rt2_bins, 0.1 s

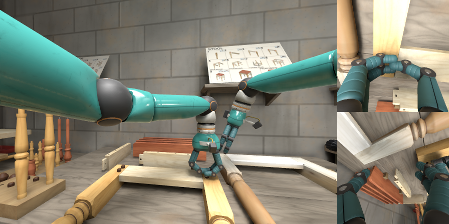R 730 -105 825, 23 28 -93, -93 36 -12, 98, tips 0 -58 145, 12 56 147, -12 57 147. L 616 -17 740, 0 0 -100, -13 99 0, 0, tips 0 2 124, 12 0 127, -12 0 128. Base. Head 12 0. Camera 180 19 959, 98 21 -1, 21 -98 0

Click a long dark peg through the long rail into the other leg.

0 128 128 128 128 128 128 56 128 128 128 128 128 128 128 128 128 128 128 127 128 128 128 255 128 128 128 128 128 128 128 128 128 128 128 128 128 128
